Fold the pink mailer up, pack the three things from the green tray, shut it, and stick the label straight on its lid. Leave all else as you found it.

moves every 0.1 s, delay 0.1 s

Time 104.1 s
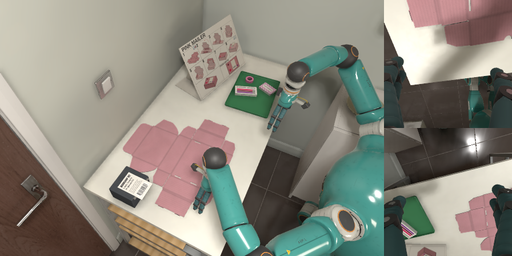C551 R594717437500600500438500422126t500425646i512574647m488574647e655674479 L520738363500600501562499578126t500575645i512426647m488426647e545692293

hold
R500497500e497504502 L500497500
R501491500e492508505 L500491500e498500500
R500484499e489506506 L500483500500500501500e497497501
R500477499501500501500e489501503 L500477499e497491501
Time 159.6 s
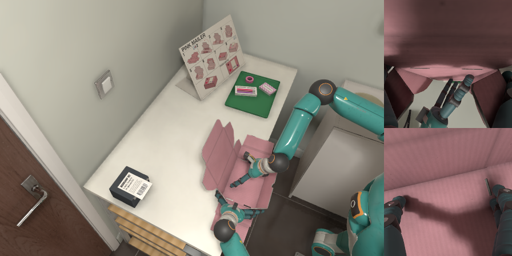C551 R557767401458585531556498583126t500425645i512574647m488574647e621678433 L551771369534562571410499544126t500587637i512416640m488399630e566731262

Rt500505502 L499499504t500477509m500519512
L498499504499497499500t500481507i500528509m500518511
Lt500482506
Rt500505502 L497499505500497500500t500482506i500528509m500515509
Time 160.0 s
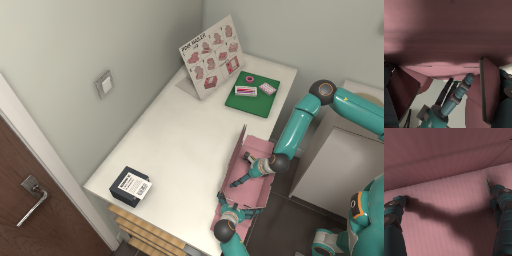C551 R557767401457585532556498583126t500425646i512574647m488574647e621679433 L551770369534562571410499544126t500578642i512420642m488406634e566731262

Li500528508m500514508
Li500529509
hold
Lt500483505i500531508
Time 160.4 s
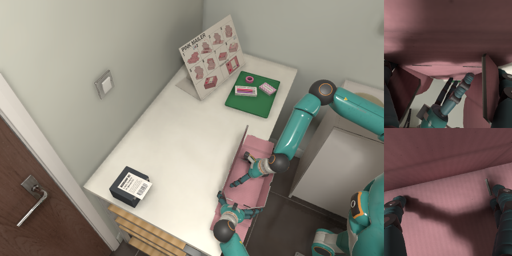C551 R557767401457585532557498582126t500425646i512574647m488574647e621679433 L551770369534561571410499544126t500578642i512419642m488407635e566731261

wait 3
Rt500506502 Lt500483505i500531508m500511507
hold
hold
Rm500491503 L498500504t500484505i500532509
L498499503
Rt500506503 L497499502
L497499501i500533508m500510506
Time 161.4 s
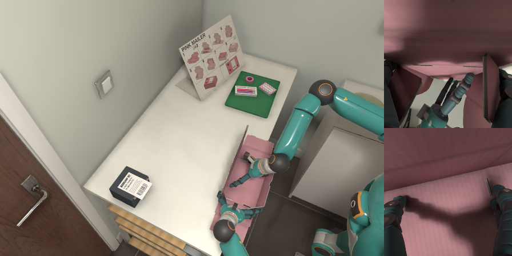C551 R557767400457585531556498582126t500426645i512574647m488574646e621679433 L551769369534561571410500544126t500578642i512420643m488407635e566731261

hold
L497499501
hold
Rt500506502
L497499501499496501500t500484505i500534508m500508505
Rt500505502
hold
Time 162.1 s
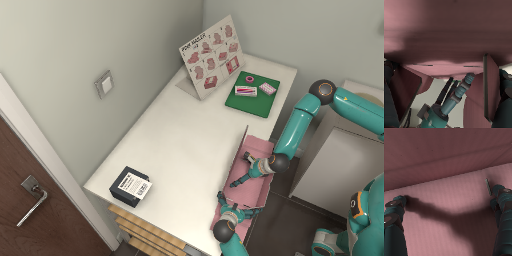C551 R557767401457585531556498583126t500426646i512574647m488574646e621678433 L551769369535561571410500544126t500579642i512421643m488408636e566731261

hold
Rt500504501 L496499501499496500500
Rm500491504 L496498501499496499500i500535508
L496497501499496498500
L496497502498496498500
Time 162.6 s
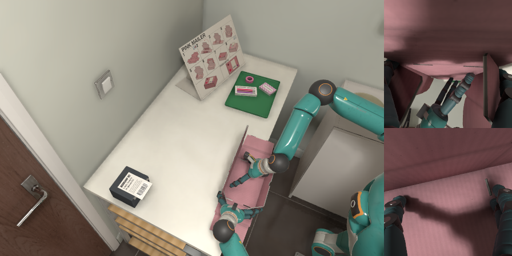C551 R557767400457585532557498582126t500425646i512574647m488574646e621679433 L551769368535561571410501544126t500579642i512422644m488408636e566731262

L496496502498496497500t500485505i500536508m500506504
Rm500491503
Rt500503501
hold
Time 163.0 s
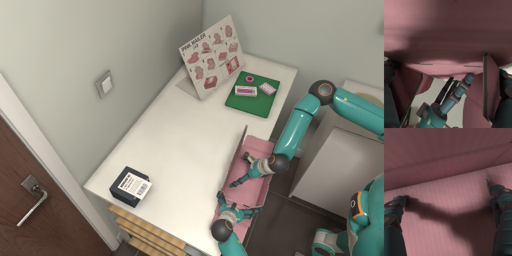C551 R556767400458585532557497582126t500425645i512574647m488574647e620678432 L550769368537561570410503544126t500579642i512422644m488409637e565730262

hold
Rt500504502 Li500537508m500504503
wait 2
Rt500505502 L497497502t500489504i500528507m500503502
Rm500492503 L498497503t500496501i500509503m500501500
L499498503499495498500t500501499i500499499m500499499
L500498504500495498500t500502499i500498499m500497499
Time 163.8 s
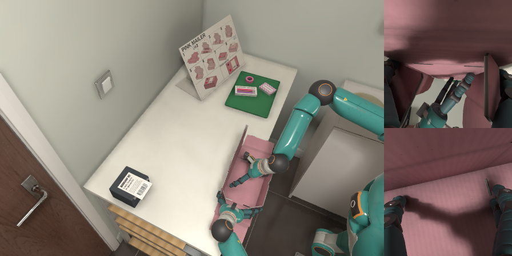C551 R557767400458585532557497582126t500425646i512574647m488574647e620678433 L550769368537561570410503544126t500579642i512422644m488408636e565730262

L501498504500495498500t500504498i500498499m500497499
L502498504500495498500t500504497i500498498
Rm500491503 L503498504t500513491i500488491m500497497
L503498504500496498500t500515490i500486490m500495496
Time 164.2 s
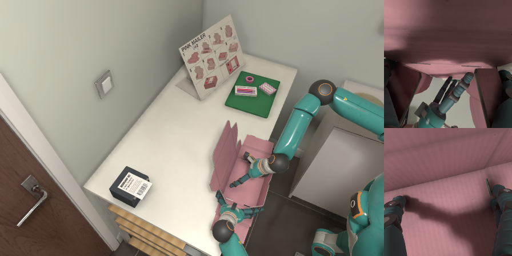C551 R557767400457585532556498583126t500425645i512574647m488575646e621678433 L551769369535560572409502542126t500583639i512417641m488403634e566731261

Rm500490503 L502499504500497498500t500514490i500486490m500494494
Lt500509493i500495497m500494494
Lt500498501i500504502m500500499
Lt500493505i500506504m500502502
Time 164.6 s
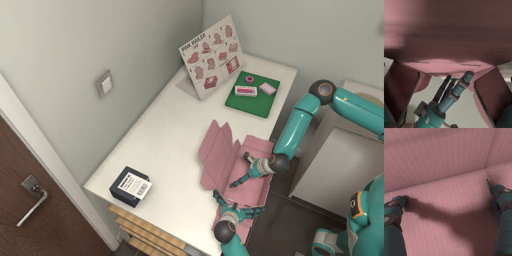C551 R557767401457585531556498583126t500424645i512574647m488575646e621679433 L551769370533559574408502540126t500599629i512406634m488398629e566732261

Rm500490504 Lt500492506m500502502
Rm500489504 Lm500502502
Rt500506503 Lt500499501m500504503
Lt500501500
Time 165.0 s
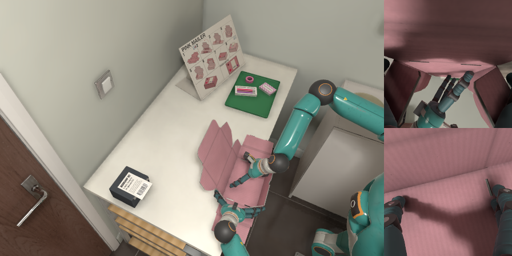C551 R557767401457585531556498583126t500424645i512574647m488575646e621679433 L551769370533559574408502540126t500592633i512412637m488399630e566732261

Rt500507503 Lm500504503
Rm500489504
L501499502
Rm500488504
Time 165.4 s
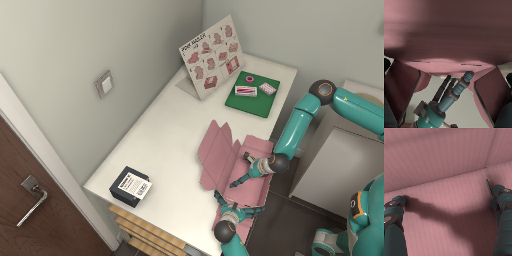C551 R557767401457585531556498583126t500424646i512574647m488575646e621679433 L551769370534559574408503540126t500593633i512412638m488400631e566732261

Rt500506502 L500499502t500500499
Lm500504503
Rm500488505 L500499502
hold
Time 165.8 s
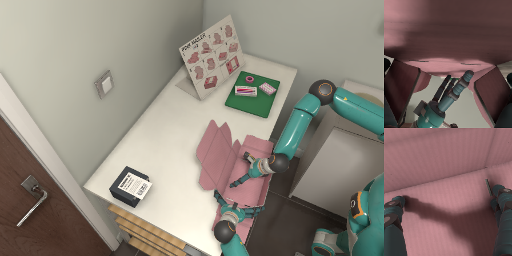C551 R557767401457585532556498583126t500424645i512574647m488575646e621679433 L551768370534559574408502540126t500593632i512412638m488401631e566731261

L500499502
Rm500487504
Rm500487504 L500499502
hold
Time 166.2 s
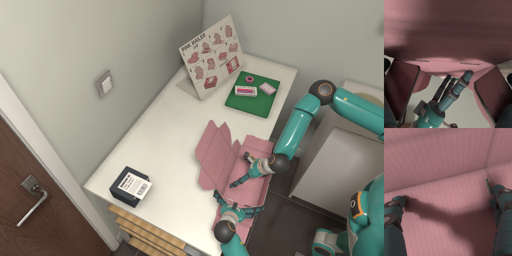C551 R557767401457585532556498582126t500424645i512574647m488575647e621679433 L551768370534559574408502540126t500594632i512412638m488402631e566731261

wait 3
Rt500507503
hold
hold
Rt500508503 L500499501
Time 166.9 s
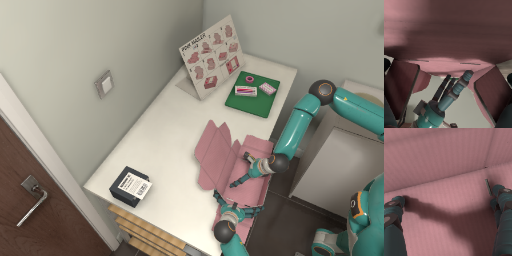C551 R557767401457585532556498582126t500424645i512574647m488574646e621679433 L551768370534559574408502540126t500594632i512412638m488402632e566731261

Rm500486504 L500498501500499498500
L501498501
L501498501501498498500t500500501
Rm500486505 L501497501m500501501
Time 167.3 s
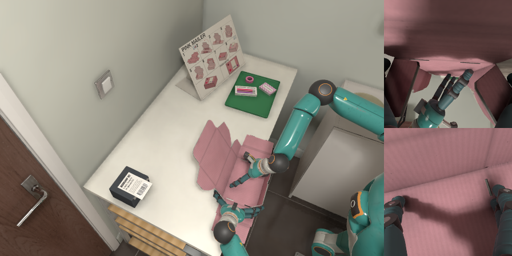C551 R557767401457585532557498582126t500424645i512574647m488575646e621679433 L551768369534558574408502540126t500594632i512412638m488403633e566732261

L501496501
L501496501501499499500
L501496501
L501496501501499498500t500497502i500503502m500503502
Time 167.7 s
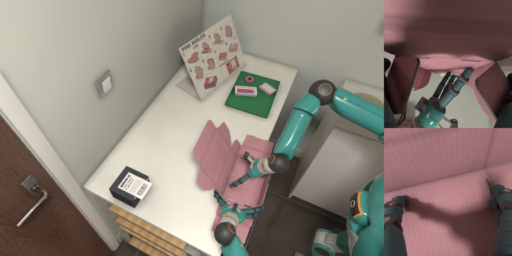C551 R557767401457585532557498582126t500424645i512574647m488575646e621679433 L551767369533556576408502539126t500594633i512412638m488403633e567732259

Rm500485505 L501496501501499499500
L501496501501499499500t500496502i500504502m500504502
L501495500501499499500t500496503i500504502m500504502
L501495501501499499500t500495503i500505502
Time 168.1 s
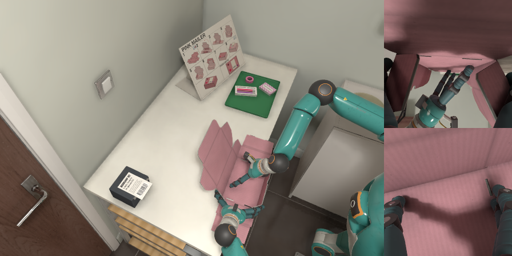C551 R557767401457585532557498582126t500424645i512574647m488575646e621679433 L551766369533554577408502538126t500592634i512415639m488406635e568732259

L501496501501499500500t500495503i500505503m500502502
Lt500494503i500507503m500503502
Rm500484505 Lt500495503i500507504
Lt500495503i500508504m500504502
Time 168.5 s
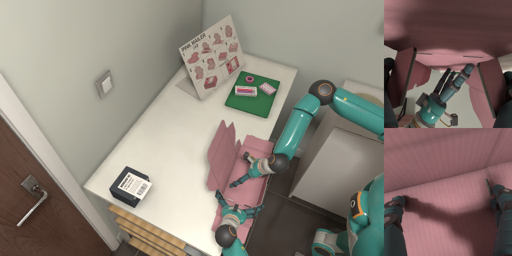C551 R557767401457585532557498582126t500424645i512574647m488575646e621679433 L551765369533553578407502538126t500589636i512417640m488408636e568733258

Lt500492505i500511506m500506503
Lt500491505i500513506
Lt500491505i500515506m500505502
L501499502t500491505i500515506m500507503
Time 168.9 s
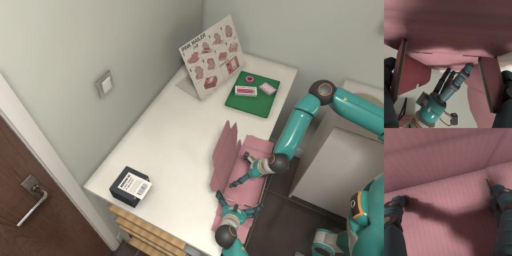C551 R557767401457585532557498582126t500424645i512574647m488575646e621679433 L551765368533553578407502538126t500586638i512419642m488413638e568733258

Lt500490505i500516506m500507503
Lt500490505i500517506m500506503
Lt500489505i500518506m500506502
Rm500483505 Lt500489505i500519506m500506502
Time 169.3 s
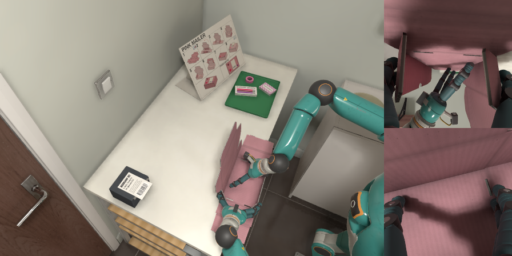C551 R557767401457585532557498582126t500424645i512574647m488575646e621679433 L551765368532553578407502537126t500583640i512422643m488420641e568732257

Lt500489505i500521507m500507503
Rt500509502 Lt500483507i500527508m500513506
Lt500479508i500531508m500518507
L500501504500500499500t500480508i500528507m500517507
